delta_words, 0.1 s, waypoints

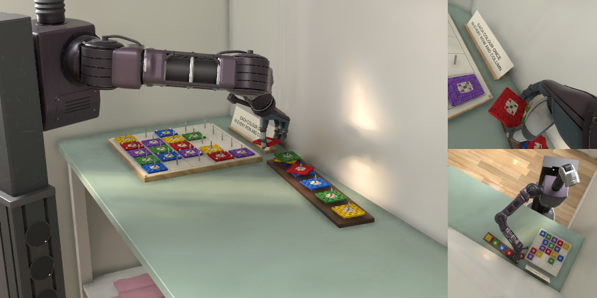R 124 638 1814, 0 100 0, 67 0 74, 55, tips 13 5 104, 20 72 105, 5 73 105, -8 35 50, -18 34 45. Base. Camera 717, 0 34 94, 100 1 0

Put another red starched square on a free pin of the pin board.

R left 38 up 1 away 44 cw 8 close 14t500506500i500497500m500497500r500499501l500500500 B500500500
